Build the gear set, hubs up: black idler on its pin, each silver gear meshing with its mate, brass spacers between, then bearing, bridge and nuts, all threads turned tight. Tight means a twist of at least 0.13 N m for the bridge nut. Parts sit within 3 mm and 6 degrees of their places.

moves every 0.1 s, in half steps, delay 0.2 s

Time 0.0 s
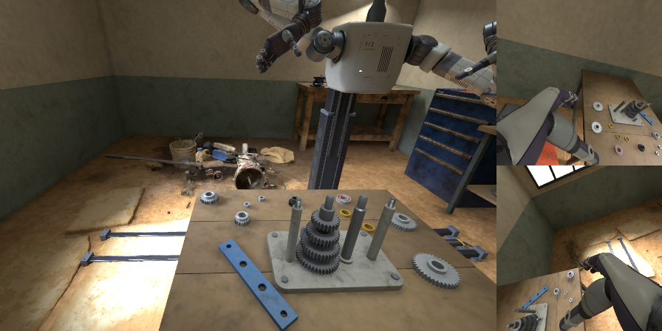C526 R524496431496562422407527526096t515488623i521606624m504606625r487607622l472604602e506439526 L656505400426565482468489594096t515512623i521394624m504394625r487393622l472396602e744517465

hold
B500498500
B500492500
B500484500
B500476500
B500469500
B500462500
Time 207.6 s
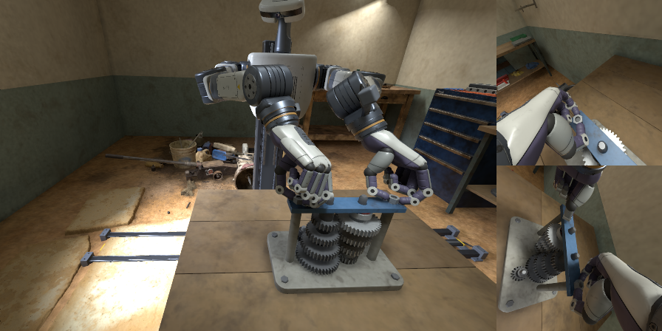C526 R525555329483596480574499433005t518533606i518561608m506544569r490540561l479540555e478516426 L570556332483593466411500545005t517468606i518439608m507457568r490460560l479461555e598515432

R496502501524590453500 L499500498509604489500t501495498m500500497l500499498e572504510
R494502502517584451500m500500497r500501497l500501498 L499498496508598485500r500499498l500499498
R497502503509582454500 L497498497508592479500m500499498
R499504502503584460500e466522504 L497498497506588469500r499499499l500499499e477488498
R499502504497590470500t500505497m500501498r500501499l500501499e488530501 L497498497500584458500
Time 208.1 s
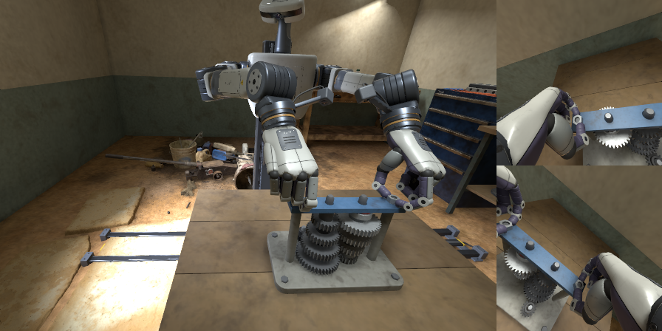C526 R526556330512599501514499401005t518532607i518560608m506544565r490541558l478541552e477515426 L570556332475597492470500595005t518468606i518440608m507457564r490459557l478459552e613516433

R501502504493596477500 L497498497492586450500
R501502504493602483500 L498498499485588448500m500499499r500498499
R502502501490606488500r499501499 L498498499480592452500
R504500501491606490500 L498498499476592459500
R502500499492578494500 L499498498480570473500t499495497
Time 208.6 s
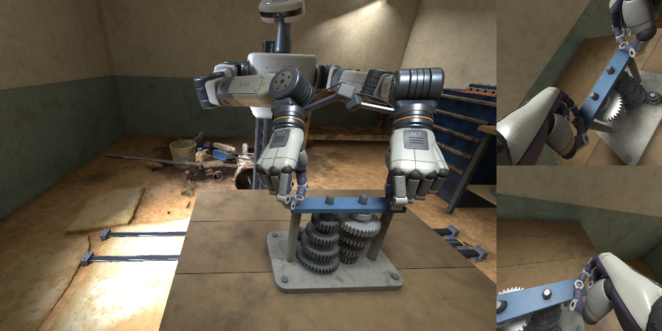C526 R526556330527594478436500423005t517532606i518560608m506545563r490542557l478542551e476519426 L571556332511599493544501590005t519468607i518441608m507455563r490458556l478458551e607514432

R500500500498538499500 L499500498488534487500t497494496
R498500499500510500500 L499500498
hold
hold
R498500499502490499500t501503498i501496498 L499500498502492501500t497496498i501504498
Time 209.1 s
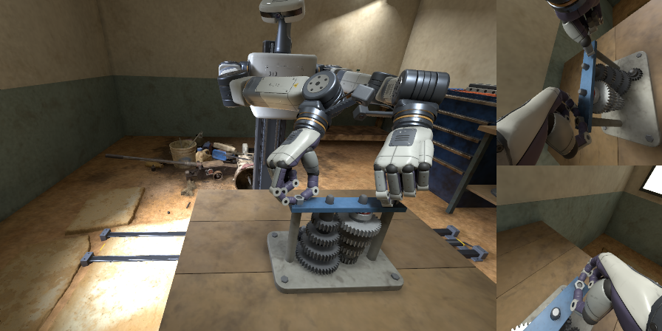C526 R526556330517592464409500458005t517532606i518560608m506545563r490542556l478542551e493518426 L571555331520595476576501566006t522468607i518441608m507455562r490457556l478458551e609516433

R497498497502474501500t500501500i500499500 L499498498506476507500t499499500i500501500
R496498495507438504500t500498500i500502500e420500498 L502498499516444520500t500502500i500499500
R496500495510404507500t499496501i499504500 L502500499525414535500t501504501i500496500e482482497
R495500497510390512500t499495501i499505500 L502500499524406545500t500506500i499493499m500500501r500501501l500500501
R495500497509394516500e443496504 L502502499516412549500t498504500m500501505r500502504l501502503
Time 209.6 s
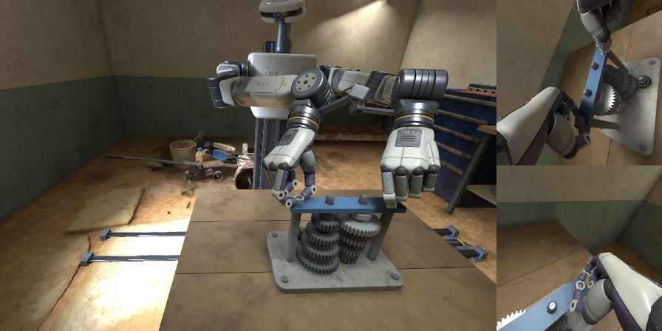C526 R527556330524593473425500434007t517531607i518561608m506545563r490542556l478542551e485519426 L571555332515598489556501583008t522470607i518440608m507455562r490457556l478458551e608515432

R501500496506404521500t499498499i500502500 L505504503508416548500t496501499i499497500m500502507r500501503l501502505
R505498494504410528500t499498499 L507504502502414541500t497499499m500502508r500501506l500501503
R505498496501412533500 L503502503497414532500t498499499m500500506
R502496499495416539500t501501500i500501500m500499503r500499502l500499501e532478497 L497500503493410525500t499499500m500500504r500500504l500500502
R500498500486414546500m500499507r501497503l500500503 L497500505491402519500r500500502
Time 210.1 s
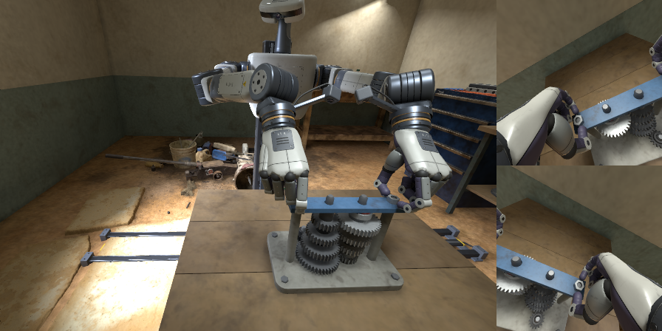C526 R526556330517599500501500400014t516526606i517566608m506545563r490542556l478542551e474517426 L570556332479598496481500598014t519474606i517433608m507457571r490459562l478460555e612515433

R502498499477410548500m500498507r500499506l500499503 L495500504488396516500r500500502
R504502499471404542500m500500506r500499504l501498506 L496502501489392512500m499500501l500500502
R502502499470412534500m500500505r500500503 L496504501490402507500
R498502499480446518500r500500502l500500503 L495502504494438502500r500501501
Rr500500502l500500502 Ll501500501
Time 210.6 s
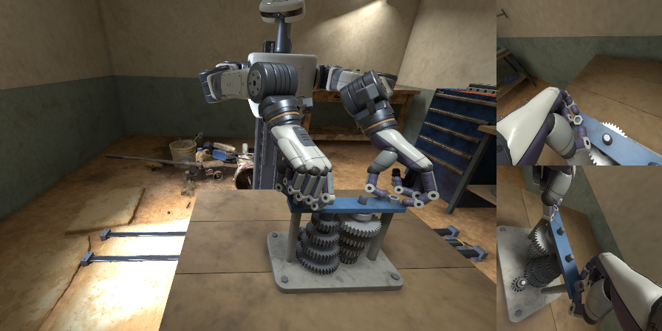C526 R526555329484597482572500431013t517527606i517567608m506543571r490540562l478540556e479515426 L570556332481593467413500549013t518473607i517433608m506457574r490459565l478460558e603515432

Rr500500502
R504500501501500502500i500500499r500500502
hold
R498500499500500500500r500500501l501500500
Rr500500501 L498498501500508500500t499500500
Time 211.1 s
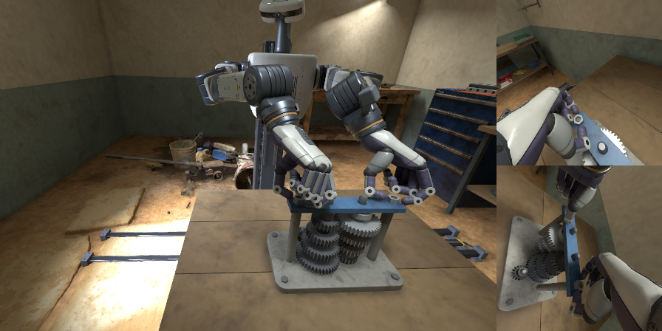C526 R526555329482595474582500443012t517527606i517567608m506543574r490540565l478539559e477517426 L570556332488592463405500532013t518473607i517433608m506457574r490460566l479460559e592515432

L502498499502518499500
Ri500500501e500502500 L504500499504536499500e556496500
L503500497506558498500
L503500497507570496500
L503500497507574494500
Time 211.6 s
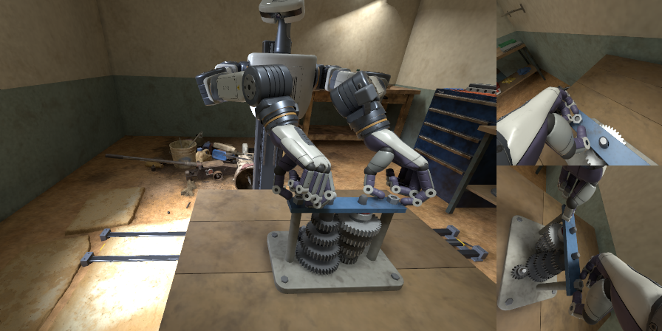C526 R525555329482595474582500443013t517527606i517567608m506543574r490540566l479539559e478517426 L570556332482593467413500549013t517473607i517433608m506457574r490460566l479460559e598514432

L501500498505554496500
L502500499502526499500
L498500501
hold
L499500498500500500500
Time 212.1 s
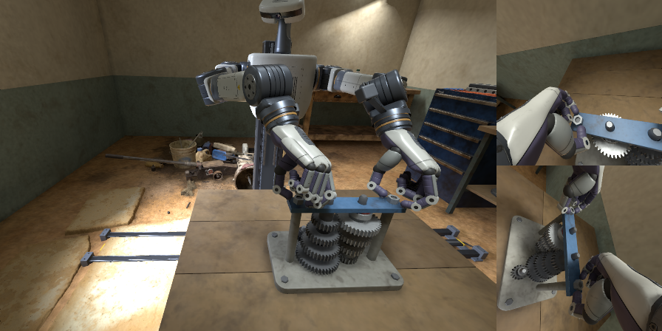C526 R525555329482595474582500443013t517527606i517567608m506543574r490540566l479539559e478517426 L570556332473594481442500581013t517473607i517433608m506457574r490460566l479460559e612516433

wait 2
Ri500500499
hold
L502500501
hold
Ri500500501 L504500501
hold
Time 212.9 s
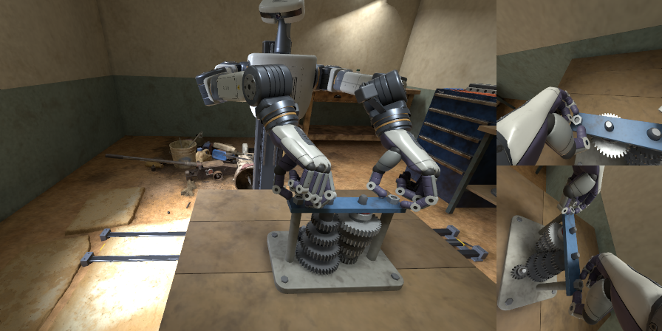C526 R525555329482595474582500443012t517527606i518567607m506543574r490540566l479539559e478517426 L570556332473594481442500581013t517473607i517433608m506457574r490460566l479460559e612516433

hold
hold
Rt500505500i500495500 Lt501495500i501505500
hold
Ri501495500 Lt500496500i500505500
Rt501502500i501495500 Lt500501500i500505500
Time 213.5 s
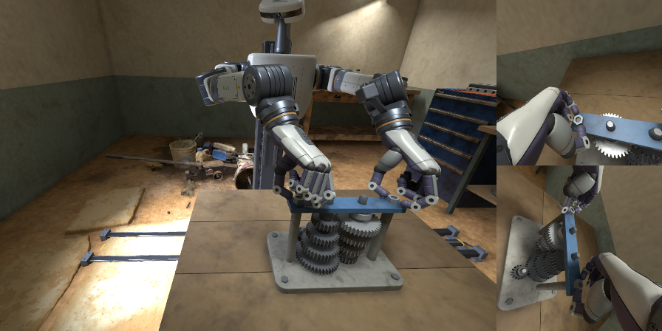C526 R525555329482595474582500443009t517530606i517564608m506543574r490540566l479539559e478517426 L570556332473594481442500581009t517470607i518436608m506457574r490460566l479460559e612516433

Rt500497499i500499499 Lt500503500i501505500
Rt500499499i500497498m500500499r500500499 Lt500502499i500501499
Rt501503498i501496497m500500497r500500497l500500497 Lt500498498i500502498m500500499r500500499
Rt501503499 Lt500495498i500504497m501500497r500500497l500500498
R499500502503510497500t500501500i500497499m500500497r500500497 L498498501501512498500t501494498i501505497
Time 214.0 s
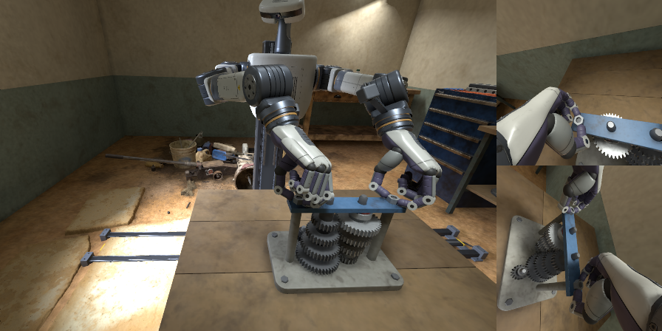C526 R525555329482595474582500443006t517531606i518561607m506543573r490540565l479539558e478517426 L570556332473594481442500581007t518471606i518440607m506457574r490460566l479460559e612516433

R499500502513540486500t500501500i500496499m500500497r500500497l500500498 L500498500504544491500m500500497r500500497l501500497
R498500501524570476500m500500497l501501498 L499498498508576483500t500495498i501507497m500500497r500500497e509490502
R498500501527584465500t501502499i501495498m500500497r500500497l501501498 L499498496507588473500m500500497r500500497l501499498
R498502501524584460500t501503498i501494497m500500497l500501498e498490501 L497496497505588465500m500500497r500500497l500500498
R496502501517586451500t501504498i501493497m500500497r500501497l500500498 L497498497498588457500m500500497r500500497l500500498
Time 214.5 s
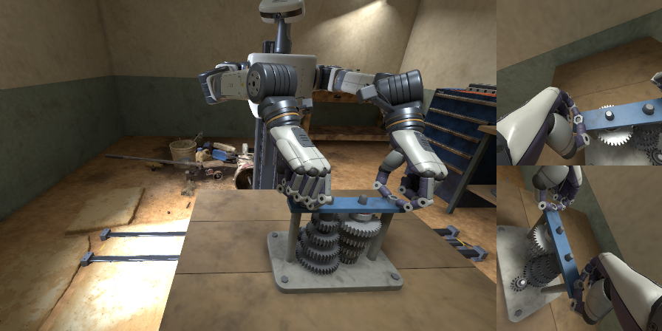C526 R525555329487599491559500419005t517532606i518561608m506543568r490540561l479540555e480516426 L571556332477597494474500597005t519468606i518440607m506457569r490460562l479460556e614515434

R497502503512588449500m500500497l500500498 L496498499491590448500
R499502504504590455500m500501498l500501498e460532505 L496498499483588449500m500500497r500499498l500499498
R501502504499592467500m500501498r500501499 L496498501479586456500
R503502503493598477500 L498498501478574469500
R503500503493602483500 L500498500484554480500m500499499r499499499l500499498
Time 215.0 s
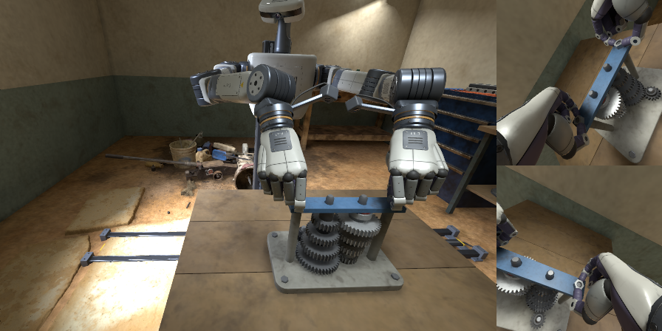C526 R526556330526596494477500403005t518532606i518560608m506544563r490541557l478541552e473519426 L571556332516598489556500583005t519468607i518441607m507457564r490460558l479459552e607514432

R503502503492604488500i501494497r499501499 L500498500490530488500
R505502503491606490500
R503502503493582496500 L500500500497504497500t494495497i501506497m500499499r500499499
R502502501496542499500
R500500500
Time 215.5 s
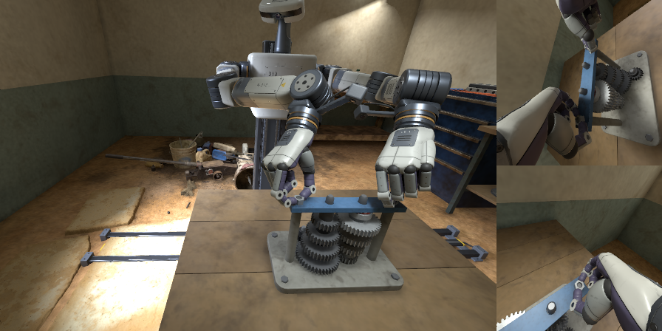C526 R526556330519592465412500453005t517532606i518560607m506545563r490542556l478542551e490519426 L571555331520595477575500566005t522468607i518441608m506456563r490459557l478458551e609516433

hold
hold
hold
R499500498502490499500t500503498i501496498 L500498500502492499500t496496498i501505498r500499500
R499498498504476501500t500501500i500499500 L500498500506478505500t498499499i500501499
R497498497507444504500t500498500i500501500 L500498500513450515500t500501500i500499500r500501500e494484500
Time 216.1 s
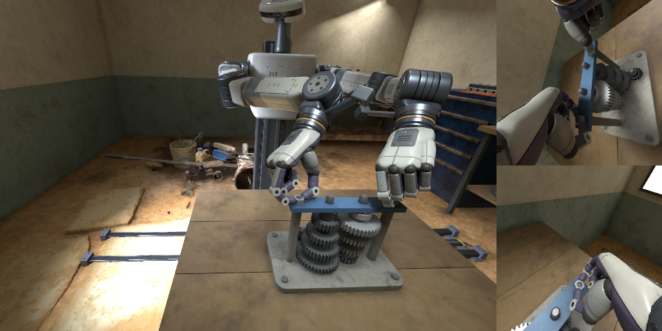C526 R526556330517592464410500457005t518532606i518560608m506545563r490542556l478542551e492518426 L571555331520595477575500566006t522468607i518440608m506455562r490458556l478458551e608515433

R497498497509414508500t500496500i499504500 L502498501521424529500t501504500i500496500r500501500
R495500497509398510500t500495500i500504500e409506503 L502498501522410541500t500506500i499494500m500500501
R497500497508396514500 L502500501518408549500t498505500i499494500m500501505r500502503l500501501
R501498496507398519500i500502500m500500501r500500501 L504502501508410550500t497501500i500497500m500502507r500501506l501502505
R503498497505400524500m500499504r500500503l500499501e499482498 L507504502501410546500t497499500i500499500m500502508l500501504
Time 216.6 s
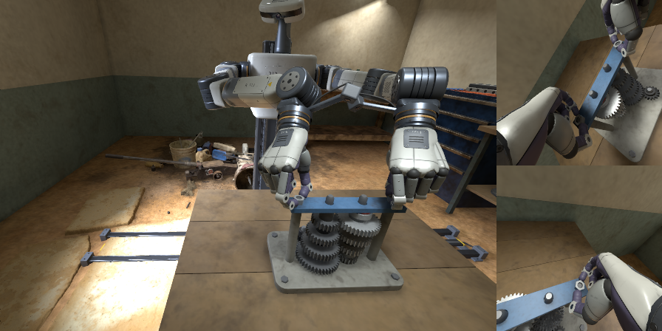C526 R526556330527595485451500413012t517528606i518564608m506545563r490542556l478542551e474520426 L571555332503600499529500596013t522473607i518435608m506455563r490459556l478458551e607513432

R503498497499408534500t500501500m500500506r500499503l501498505 L503504503496410537500m500500506r500500503l500501506e531514508
R501496498493414546500i500501500m500500506r501497504l500499504 L499502504492406529500m500499504r500500502l500501504
R502498499484412553500m500500506r500499505l500499502 L497500503490398522500t499500500r500500502l501501504
R502498499477412550500m500499505r500500504l500500502e511490501 L496498501489396514500m500500501r500500502
R500500500476420538500r500501503 L496500501492404509500r500500502
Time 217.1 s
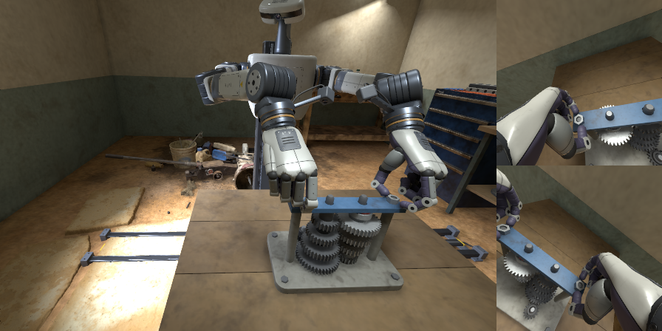C526 R526556330507600501524500403013t517527607i518566608m506544569r490541560l478540555e478517426 L570556333474596488458500591013t518473607i517433608m506457573r490460562l478461558e614516434

R498502501478434525500m500500502r500500502 L495500504493416504500r500500502
R500504500480444518500r500500502l500500502 L497504503495426504500
R502502499488464510500 L498502501496452501500
R500500500495486504500
R500500500l501500501 L502500501
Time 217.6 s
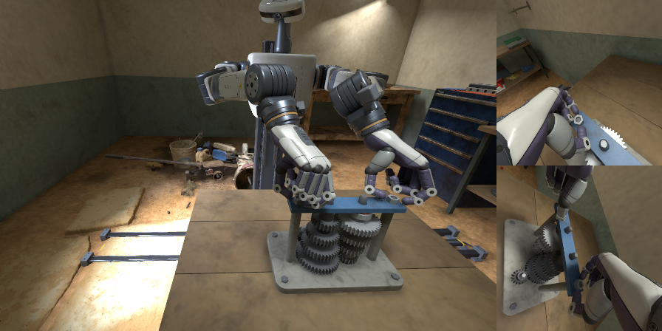C526 R525555329482596477578500438012t517528607i518567608m506543574r490540565l478540557e478517426 L570555332486592463406500534013t517473607i517433608m506457574r490460566l479461560e594514432

hold
hold
Rl500499501
R500500500
R502500501i499500500
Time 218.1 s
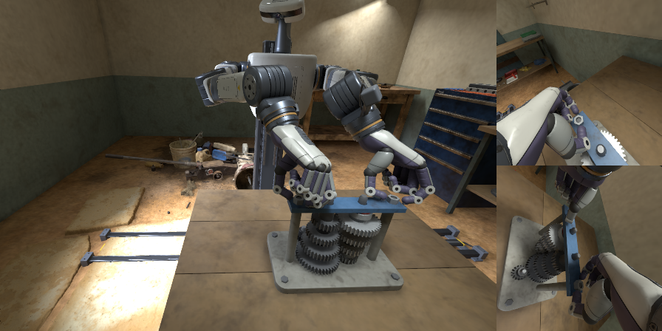C526 R526555329482595474582500443012t517528607i518567608m506543574r490540566l479540559e477517426 L571555332490592461404500526013t517473607i517433608m506457574r490460566l479461560e589514432

hold
hold
hold
Rt500505500i501495500 Lt500495500i500505500
hold
Ri501495500 Li501505500
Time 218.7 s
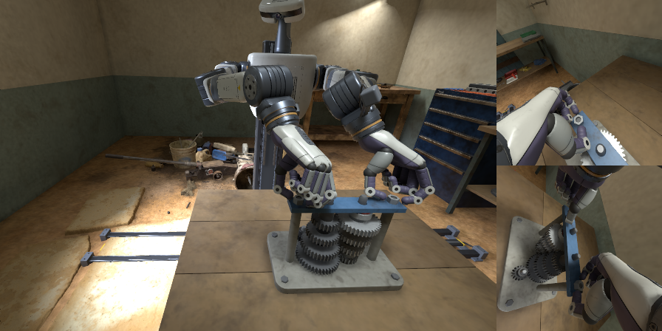C526 R526555329482595474582500443012t517528607i517566608m506543574r490540566l478539560e477518426 L570556332490592462404500526013t517473607i517433608m506457574r490460566l479461560e589514432

Rt500498500i500495500 Lt500501500i501505500
Rt500497500i500497500 Lt500502499i500501499
Rt500500499i500499499l501500499 Lt500499498i500502498r500500499l500500499
Rt501504498i501497498m500500497r500500498l501501498 Lt500495498i500503498m500500497r500500497l500500497
Rt501506497i501495497r500500497l501500497 Lt501494498i501505498l501500497
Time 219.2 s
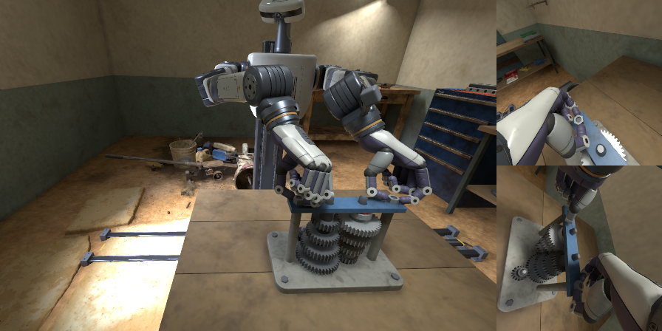C526 R526555329482595474582500443007t517530607i518560608m506543574r490540566l478539560e477517426 L571555332490592462404500526008t517471607i518439608m507457574r490460566l479461560e589514432

R500500500505516496500m500500497r500500497l501500497 L500500500502516499500m500500497r500500497
R499500498515542487500t500505498i501493497m500500497r500500497 L501500498506546498500t501495498i501506498m500500497r500500497l501499497e581496499
R498500499523564479500m500500497r500500497l500500497 L501500498508572498500i501507498m500500497
R498500501526580467500m500500497r500500497e514484498 L504500499509590495500m500500497r500500497l500500498
R498502501525586457500m500500497r500500497l500500498 L501500498508598493500t500495498m500500497r500500497l500500498
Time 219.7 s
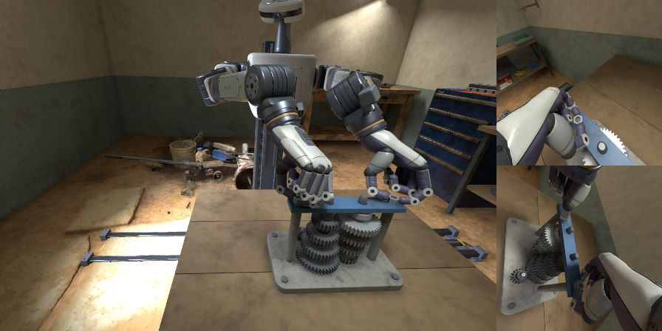C526 R526555329484597484570500428005t518532606i518560607m507544570r490540562l479539556e480516426 L570556332483593467411500545005t518468606i518439607m507456569r490460561l479460555e601514432

R496502501517584451500m500500497r500501497l500501498 L501500498509598487500m500500497l500500498
R496502501511582451500 L499500496508596483500e526500505
R499504502505584459500m500500497r500501498l500501498e464528506 L499500496507592475500m500499497r499499498l500499499
R499504504499592467500 L499500496504590463500
R501502504495600474500 L497500497499590454500
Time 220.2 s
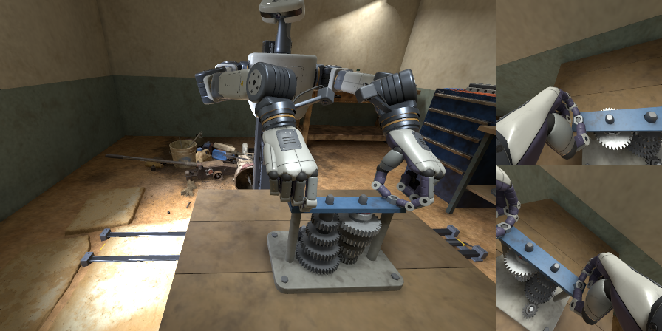C526 R526556330514599501511499401005t518532606i518560608m507544566r490541558l479540553e476517426 L570556332475596491465500594005t518468606i518439608m507456565r491460558l479460553e614515433

R503502503493602481500m500501499r499501499l500501499 L498498499491590448500r500498499l500499499
R505502503492604486500 L498498499483590449500
R505502503491606490500 L499498498476592455500
R505502503492586494500 L499498498478574469500
R502500501496546499500 L501498498487540485500
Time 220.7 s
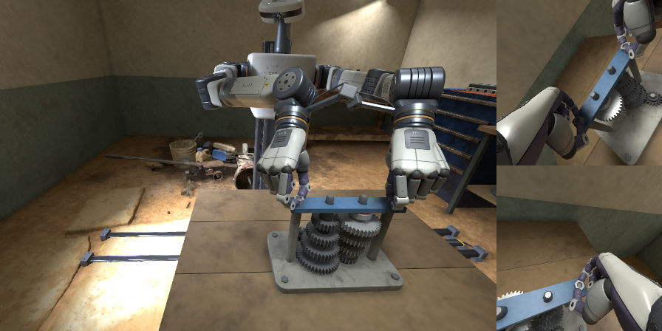C526 R526556330526593476432500427005t518532606i518560608m507544563r490542556l478541551e479520426 L571555332511599494543500590005t518468607i518440608m507455563r490458556l478459551e606514432

hold
R500500500502502499500
hold
hold
hold
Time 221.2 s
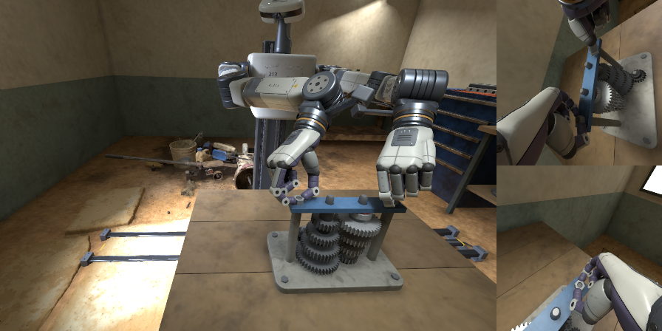C526 R526556330517592464409500458005t518532606i518560608m507545563r490542556l478541551e494518426 L571555331521596479571500571005t519468607i518441608m507455563r490458556l478458551e609515433

hold
R502500499
R503502497
hold
hold
hold
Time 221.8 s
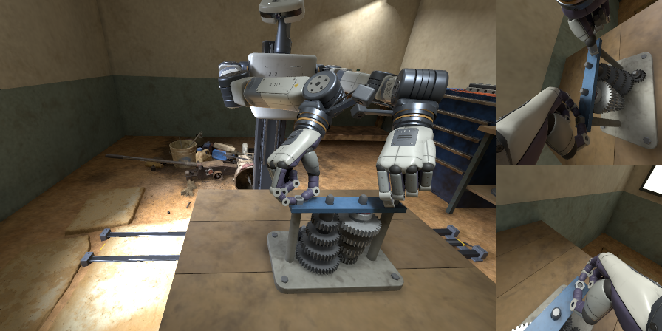C526 R526556330517592464409500458005t517532606i518561608m507545563r490542556l478541551e494518426 L571555331520596479571500571005t519468607i518440608m507455563r490458556l478458551e609515433

R502500499502490499500t500502499i501496498 L501500498502492501500t499497499i501503499
R501498498502474501500t501500500i500499500 L502500499507476508500t500499500i500501500
R499500496506436505500t500497500i500502500 L502500499515444525500t500502500i500498500e491486496
R499500496509402508500t500495500i500504500 L504502499522414541500t500505501i499496500
R497500497510392512500t500495501i500504500 L504502501521406550500t500506500i499493500m500501503r500501502l500501501
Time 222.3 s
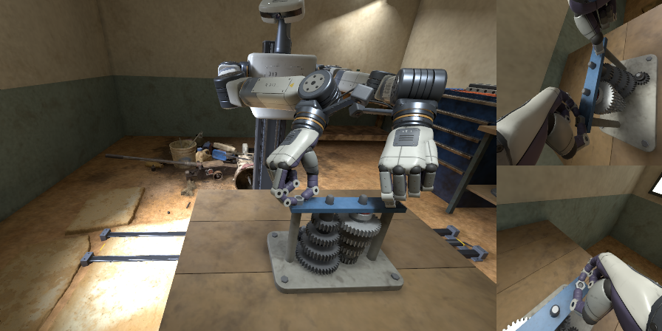C526 R527556330521592467416500447006t517532606i518561608m507545563r490542556l478541551e491519426 L571555332518597485562501578006t519469607i518440608m507455563r490458556l478458551e608515432

R497498497509394516500t500498500e449498502 L503502503514410556500t499504499m500500506r500503503l501503503
R501498498507404523500i500502500m500499503r500499502l500499501e482476497 L505502503506414548500t499500499i500497500m500500506r500501506l501502505
R503498497505412530500m500499505r500498503l501498502 L503502503499414538500m500500506r500501504
R501498498499416534500m500499507r500499506l501498505e527470494 L499500502495412526500m500501505r500500503l500500502
R499498498493414542500m500500506r500500504 L497500503492406521500m500500504r500500502l500500502
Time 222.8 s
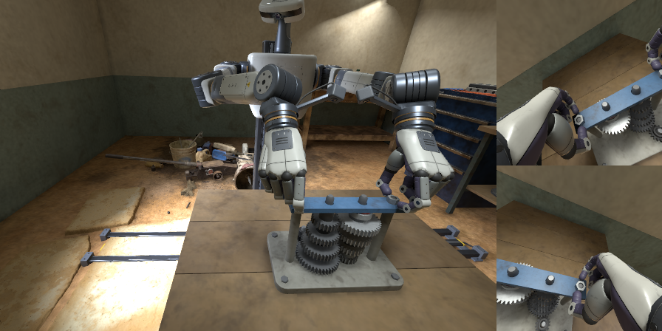C526 R527556330522598497489500401012t517527606i518566608m507544565r490541557l478541551e474519426 L571556332480598497487500599015t518474607i517433608m507456569r490460561l479461555e612515433

R499498498483410549500m500500505r500500502 L495500504490398515500r500500502
R504500499478416546500m500500504r500500502l500500502 L497502503491402511500r500500502
R502502499475422536500 L496500501492412507500r500500502l501500502e409488489
R500502500477430528500r500500502l500500502 L496502501493422504500r500500502
R498502501481442520500r500500502 L496500501494436502500
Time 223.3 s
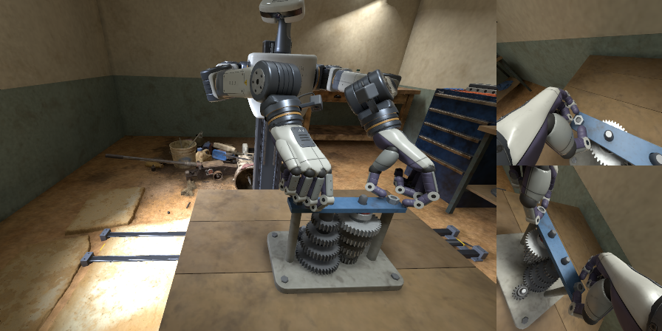C526 R526555329485598487564499423012t518527606i518566608m507543574r490540563l478539557e480515426 L570556332480593468415500552014t518473607i518433608m507456574r490460564l479461558e602514432

R500500500491468511500r500500502l501500502 L497502503498464501500l500500501
R500500500497490503500i499500499
Rr500500501
L502500499
hold
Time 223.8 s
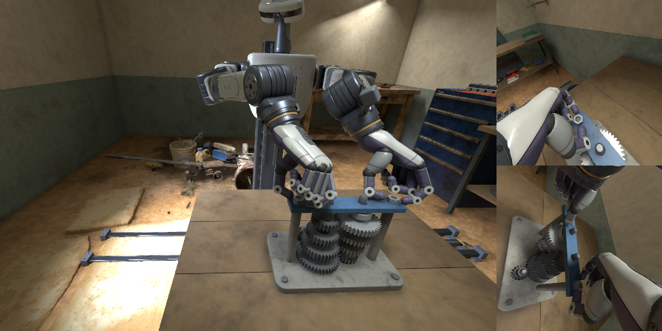C526 R526555329482595474582500443012t518528606i517566607m507543574r490540566l479539559e478517426 L571556332490592462403500526014t518473607i518433608m507456574r490460566l479461560e588514432

hold
R498500501
R498500501 L498500501
hold
hold
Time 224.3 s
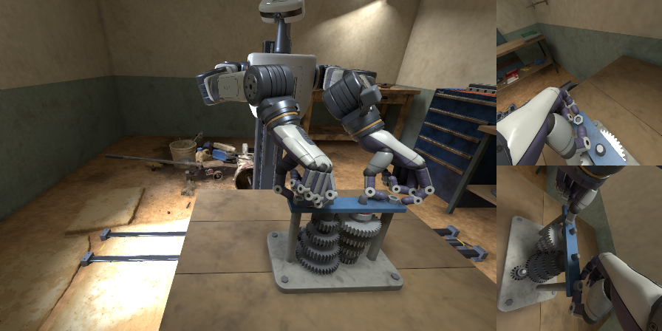C526 R526555329482595474582500443012t518528606i517566607m507543574r490540566l479539559e478517426 L570556332490592462403500526014t518473607i518433608m507456574r490460566l479461560e588514432

hold
Rt500505500i500496500 Lt500495500i501505500
hold
Ri500496500 Li500505500
Rt500497500i501496500 Li500505500
Rt500497500i501496501 Lt500499500i500500499
